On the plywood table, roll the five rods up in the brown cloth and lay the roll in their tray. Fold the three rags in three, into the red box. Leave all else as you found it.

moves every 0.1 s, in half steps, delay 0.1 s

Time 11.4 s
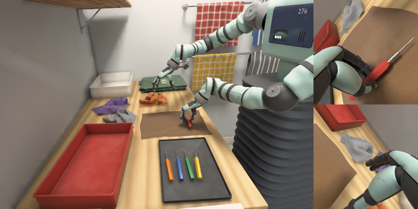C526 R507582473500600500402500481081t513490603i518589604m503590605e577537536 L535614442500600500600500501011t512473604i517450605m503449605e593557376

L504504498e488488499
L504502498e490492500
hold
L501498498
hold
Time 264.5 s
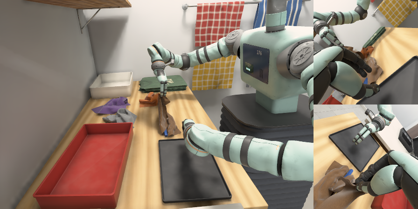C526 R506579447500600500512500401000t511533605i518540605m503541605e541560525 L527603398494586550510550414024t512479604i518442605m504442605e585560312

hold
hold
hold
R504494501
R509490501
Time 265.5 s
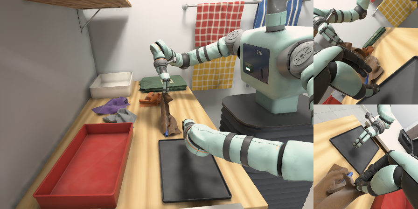C526 R509576447500600500512500401000t511533605i518539605m503541605e541559526 L527603398494586550510550414024t512479604i518442605m504442605e585560312

R516486501
R516484501
R516484501
R513484502
R514484500
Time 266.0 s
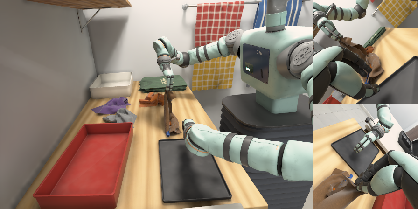C526 R513573447500600500512500401000t510533605i518539604m503541605e541557528 L527603398494586550510550414024t512479604i518442605m504442605e585560312

R516484501
R516486501
R514486500
R514484500
R516484501e500500500
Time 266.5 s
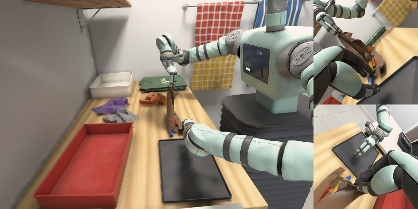C526 R517569447500600500512500401000t510533605i518539604m503541605e541555529 L527603398494586550510550414024t512479604i518442605m504442605e585560312

R515486503
R512488501500498500500
R509490501
hold
hold
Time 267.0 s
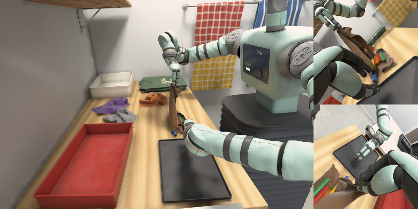C526 R520567447500600500512500401000t510533605i518539604m503541605e541554530 L527603398494586550510550414024t512479604i518442605m504442605e584560312

hold
hold
hold
hold
hold
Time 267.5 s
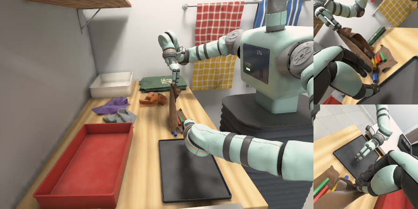C526 R520567447500600500513500401000t510533605i518538604m503542605e541554530 L527603398494586550510550414024t512479604i518442605m504442605e584560312

hold
hold
hold
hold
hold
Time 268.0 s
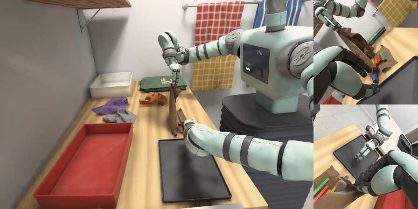C526 R520567447500600500513500401000t510533605i518538604m503542605e541554530 L527603398494586550510550414024t512479604i518442605m504442605e584560312

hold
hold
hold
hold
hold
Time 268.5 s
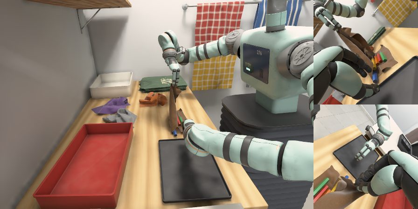C526 R520567447500600500513500401000t510533605i518538604m503542605e541554530 L527603398494586550510550414024t512479604i518442605m504442605e584560312

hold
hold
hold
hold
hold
R490502500
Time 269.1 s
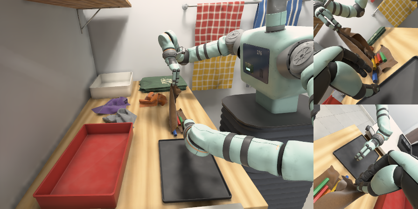C526 R520567447500600500513500401000t510533605i518539604m503542605e541554530 L527603398494586550510550414024t512479604i518442605m504442605e584560312

R477506501499502502500
R464510502
R454514503500502500500
R451516500
R451516500
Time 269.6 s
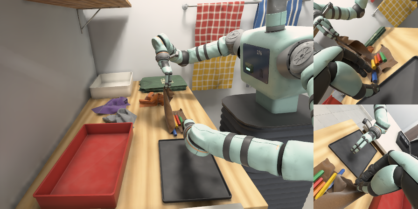C526 R510570447500600500511500401000t510533605i518539604m503542605e540555527 L527603398494587550510550414024t512479604i518442605m504442605e584560312

R453516501499502502500
R454518503
R454522503
R457526502501502503500
R460530502499502504500
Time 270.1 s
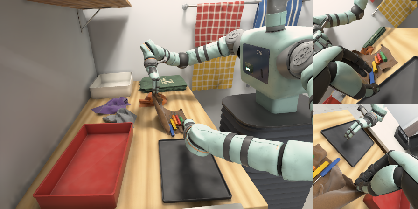C526 R496576447500600499510499401000t510533605i518538604m503542606e538556521 L527603398494587550510550414024t512479604i518442605m504442605e585560312

R462530503498502506500
R462532503
R462532503501502506500e496516468
R462532503501502506500
R463532501499502504500
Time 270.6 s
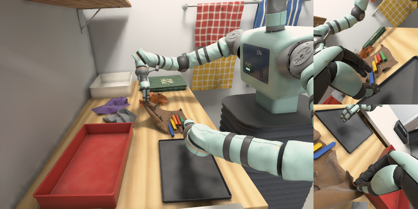C526 R485586447497600499509499400000t510533605i518539604m503542606e537560515 L527603398494587550510550414024t512479604i518442605m504442605e585560312

R473524501
R483514503
R492504502501500503500
hold
hold
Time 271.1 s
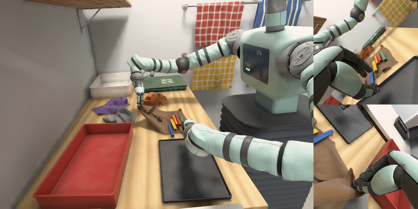C526 R478592447496600499509499400000t510533605i518539604m503542605e536561509 L527603398494586550510550414024t512479604i518442605m504442605e585560312

hold
hold
hold
hold
hold
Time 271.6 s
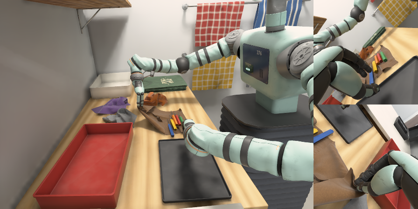C526 R478592447495600499509500400000t510533605i518539604m503542605e536561509 L527603398494586550510550414024t512479604i518442605m504442605e585560312

hold
hold
hold
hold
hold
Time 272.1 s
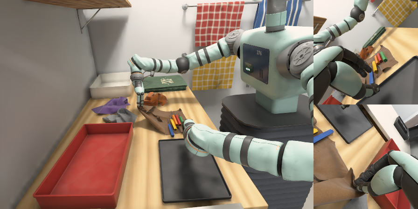C526 R478592447495600499509500400000t510533605i518539604m503542605e536561509 L527603398494586550510550414024t512479604i518442605m504442605e585560312

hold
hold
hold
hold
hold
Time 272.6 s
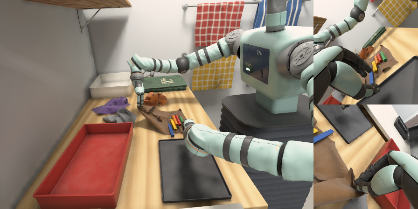C526 R478592447495600499509500400000t510533605i518539604m503542605e536561509 L527603398494586550510550414024t512479604i518442605m504442605e585560312

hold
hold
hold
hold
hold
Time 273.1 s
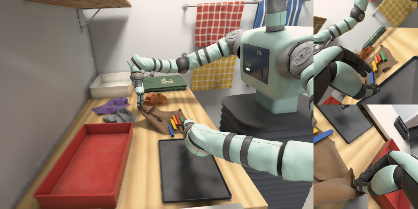C526 R478592447495600499509500400000t510533605i518539604m503542605e536561509 L527603398494586550510550414024t512479604i518442605m504442605e585560312

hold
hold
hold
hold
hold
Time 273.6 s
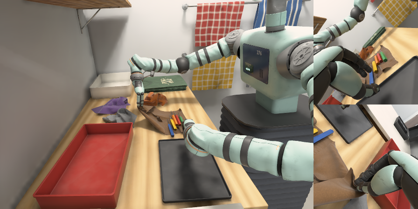C526 R478592447495600499509500400000t510533605i518539604m503542605e536561509 L527603398494586550510550414024t512479604i518442605m504442605e585560312

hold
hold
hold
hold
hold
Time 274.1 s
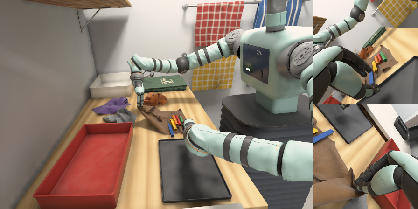C526 R478592447495600499509500400000t510533605i518539604m503542605e536561509 L527603398494586550510550414024t512479604i518442605m504442605e585560312

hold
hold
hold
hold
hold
